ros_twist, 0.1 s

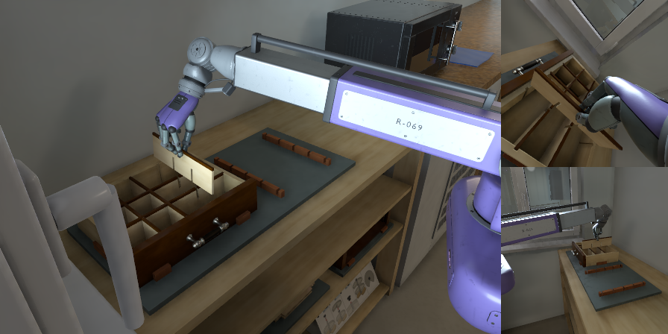R 750 -7 181, 7 -5 -100, 31 95 -2, 1, tips 16 40 123, 21 57 122, 4 55 121, -9 32 78, -19 33 70. Base. Camera 273 700 646, 33 -78 -53, -93 -37 -3

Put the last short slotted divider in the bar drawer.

twist: {linear: {x: 0.000, y: 0.001, z: -0.007}, angular: {x: 0.00, y: 0.00, z: 0.00}}
gripper: {position: 0.000}
thumb: {thumb_x: 0.000, thumb_y: 0.000, thumb_z: 0.000}
index: {index_x: 0.000, index_y: 0.000, index_z: 0.000}
middle: {middle_x: 0.000, middle_y: 0.000, middle_z: 0.000}
ring: {ring_x: 0.000, ring_y: 0.000, ring_z: 0.000}
little: {little_x: 0.000, little_y: 0.000, little_z: 0.000}
cmd_vel: {linear: {x: 0.000, y: 0.000}, angular: {z: 0.00}}
